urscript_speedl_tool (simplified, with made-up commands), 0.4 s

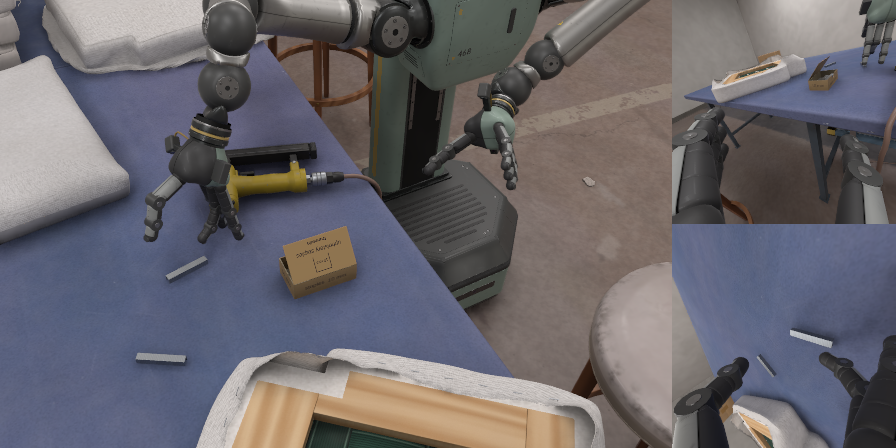R -236 729 732, -32 80 -50, 61 58 54, 81, tips 0 -50 145, 23 103 129, 0 48 147, -23 101 130. L 236 754 915, -45 16 -88, -82 32 48, 126, tips 0 76 145, 23 -74 147, 0 -74 147, -23 -74 147. Camera 812, 0 70 72, 100 0 0

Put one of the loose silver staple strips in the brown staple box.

right: speedl(in_tool([0.023, 0.019, 0.034, -0.78, 0.00, 0.21]), a=5)
right: rq_move(91)
right: set_thumb([0.000, 0.000, 0.000])
right: set_index([0.000, 0.000, 0.000])
right: set_middle([0.000, 0.000, 0.000])
right: set_ring([0.000, 0.000, 0.000])
left: speedl(in_tool([0.000, 0.000, 0.000, 0.00, 0.00, 0.00]), a=5)
left: rq_move(0)
left: set_thumb([0.000, 0.000, 0.000])
left: set_index([0.000, 0.000, 0.000])
left: set_middle([0.000, 0.000, 0.000])
left: set_ring([0.000, 0.000, 0.000])
